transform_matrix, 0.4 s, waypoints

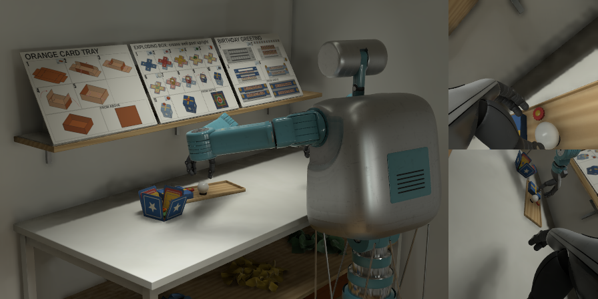R 416 -165 124, 14 -12 -98, 43 90 -5, 96, tips 15 -27 114, 21 121 115, 4 121 115. L 571 295 84, 2 2 -100, -91 -42 -3, 56, tips 15 -11 124, 24 -82 126, 6 -82 125. Base. Camera -1413 1514 740, 81 -54 -24, -55 -83 1
right matrix: -0.893 0.429 0.135 0.416 0.414 0.902 -0.123 -0.165 -0.174 -0.053 -0.983 0.124; gripper: 0.096; thumb: 0.015 -0.027 0.114; index: 0.021 0.121 0.115; middle: 0.004 0.121 0.115
left matrix: 0.421 -0.907 0.021 0.571 -0.907 -0.421 0.016 0.295 -0.006 -0.026 -1.000 0.084; gripper: 0.056; thumb: 0.015 -0.011 0.124; index: 0.024 -0.082 0.126; middle: 0.006 -0.082 0.125
base: 0.000 0.000 0.000

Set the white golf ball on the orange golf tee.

right matrix: -0.893 0.429 0.136 0.416 0.414 0.902 -0.122 -0.165 -0.175 -0.053 -0.983 0.124; thumb: 0.014 -0.028 0.114; middle: 0.004 0.122 0.116
left matrix: 0.419 -0.907 0.037 0.568 -0.908 -0.419 0.017 0.290 0.000 -0.040 -0.999 0.035; gripper: 0.057; thumb: 0.015 -0.013 0.124; index: 0.024 -0.081 0.126; middle: 0.006 -0.081 0.125
